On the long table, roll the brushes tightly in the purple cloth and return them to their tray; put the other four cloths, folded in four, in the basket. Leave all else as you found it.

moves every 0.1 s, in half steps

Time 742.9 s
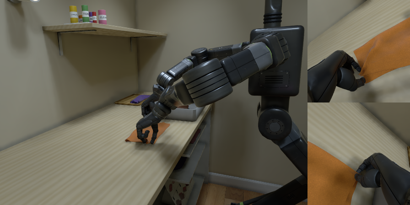C514 R494596535510599489408514536000t516549622i516563624m507545562r490543556l478542551e568519583 L493598469503600509597500476009t515470625i515436625m507456574r490460566l479461560e533525385

Lt500495500i501505500
Lt500495500i501508500
Lt500494500
Lt500494499i501507499
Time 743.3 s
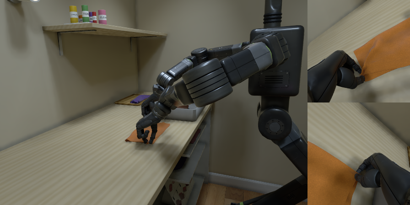C514 R494596535510599489408514536000t516549622i516563624m507545562r490543556l478542551e568519583 L492598469502600509597500476000t515464625i516444626m507456574r490460566l479461560e533525385

Lt499494499i501508498
Lt500495500
hold
Lt500496499i501504499
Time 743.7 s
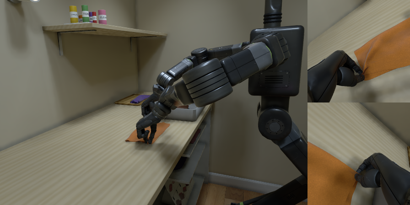C514 R494596535510599489408514536000t516549622i516563624m507545562r490543556l478542551e568519583 L492598469502600509597500476000t515461626i516446626m507456574r490460566l479461560e533525385

Lt501490497i502510497m500500499r500500499l500500499
Lt501485494i503516494m500500497r500500497l501500497
Lt501483493i503518493
Lm500500497r500500497l501500497
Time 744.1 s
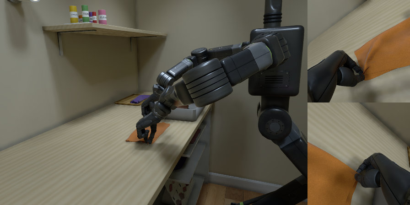C514 R494596535510599489408514536000t516549622i516563624m507545562r490543556l478542551e568519583 L492598469502600509597500476000t516461625i517448626m507456571r490460563l479461557e533525385

Lm500500497r500500497l500500497
Lt501482494m500500497
Lm500500497r500500497l500499498
Lm500500497l500499498
